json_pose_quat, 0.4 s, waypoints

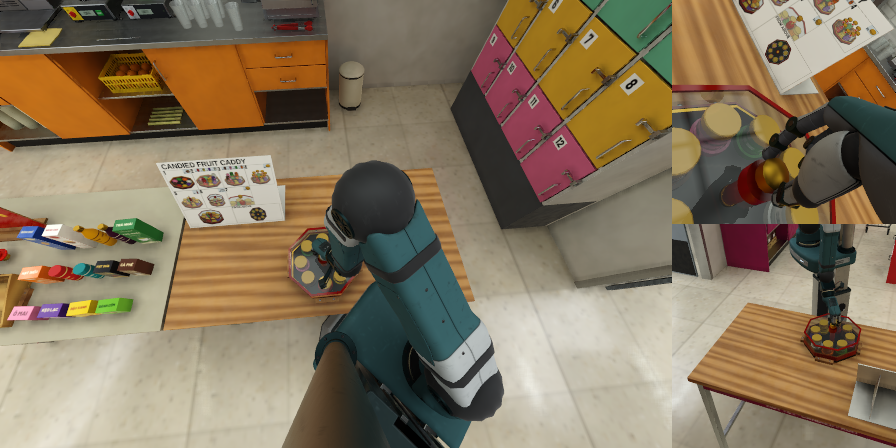R 130 397 126, 0 0 -100, 21 98 0, 6, tips 1 32 125, 30 61 126, 6 45 70. Base. Head 40 66. Camera -14 211 927, 31 26 -91, 64 -77 0
{"arm": {"position": [0.130, 0.397, 0.126], "rotation": [0.001, -0.107, -0.994, 0.000], "gripper": 0.006, "thumb": [0.001, 0.032, 0.125], "index": [0.030, 0.061, 0.126], "middle": [0.006, 0.045, 0.070]}, "base": [0.000, 0.000, 0.000], "head": [0.699, 1.150]}

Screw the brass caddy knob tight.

{"arm": {"rotation": [-0.002, -0.104, -0.995, -0.001], "gripper": 0.000, "thumb": [0.017, 0.041, 0.121], "index": [0.019, 0.052, 0.121]}, "base": [0.000, 0.000, -0.001]}
